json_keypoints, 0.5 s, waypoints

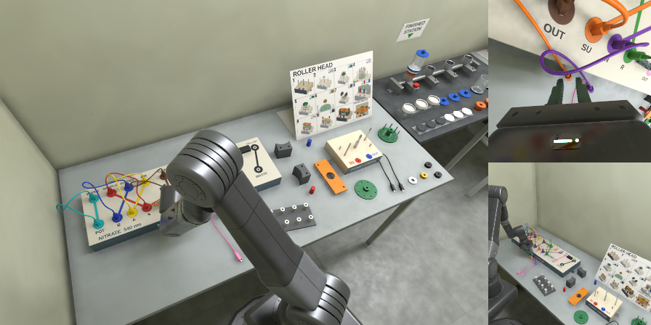R 509 61 54, 9 -31 -95, 26 -91 32, 24. Base. Camera 58 265 1009, 45 -40 -80, -61 -79 5
{"arm": {"points": [498.4, 98.2, 167.2, 503.6, 80.8, 46.6, 514.8, 41.1, 60.7]}, "base": [0.0, 0.0, 0.000]}

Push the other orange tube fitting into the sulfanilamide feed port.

{"arm": {"points": [496.4, 92.9, 139.8, 504.7, 72.8, 19.8, 516.1, 33.6, 35.1]}, "base": [-0.1, 0.0, 0.000]}
